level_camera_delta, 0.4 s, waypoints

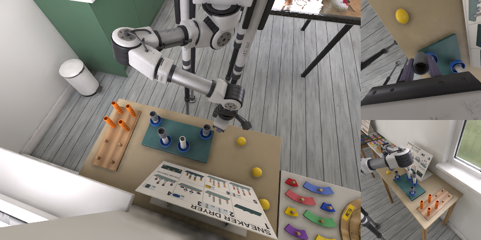R 138 665 285, 0 100 -1, -51 0 -86, 32. Base. Camera 815, -5 90 43, 100 6 0

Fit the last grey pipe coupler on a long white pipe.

R368447461500500500486 B500500500
